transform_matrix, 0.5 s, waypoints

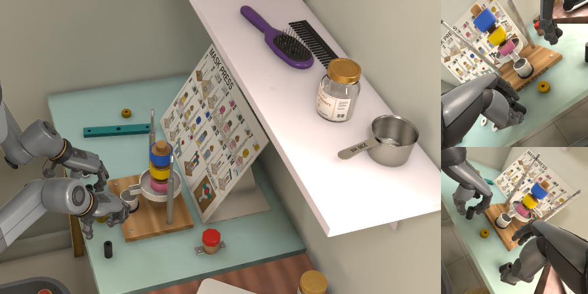R 308 -139 81, 0 0 -100, 91 42 0, 69, tips 16 4 124, 27 89 125, 6 89 125, -13 40 67. L 302 37 28, 0 0 -100, -100 0 0, 26, tips 17 -26 124, 25 -68 125, 6 -68 125, -13 -40 67. Base. Camera 139 -1202 1350, 29 67 -68, 94 -32 8
right matrix: -0.423 0.906 0.001 0.308 0.906 0.423 0.004 -0.139 0.004 0.002 -1.000 0.081; gripper: 0.069; thumb: 0.016 0.004 0.124; index: 0.027 0.089 0.125; middle: 0.006 0.089 0.125; ring: -0.013 0.040 0.067
left matrix: 0.004 -1.000 -0.001 0.302 -1.000 -0.004 -0.001 0.037 0.001 0.001 -1.000 0.028; gripper: 0.026; thumb: 0.017 -0.026 0.124; index: 0.025 -0.068 0.125; middle: 0.006 -0.068 0.125; ring: -0.013 -0.040 0.067
base: 0.000 0.000 0.000

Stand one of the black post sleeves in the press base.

right index: 0.028 0.088 0.125; ring: -0.013 0.041 0.066
left gripper: 0.000; thumb: 0.017 -0.037 0.122; index: 0.024 -0.057 0.124; middle: 0.006 -0.059 0.123; ring: -0.013 -0.040 0.065
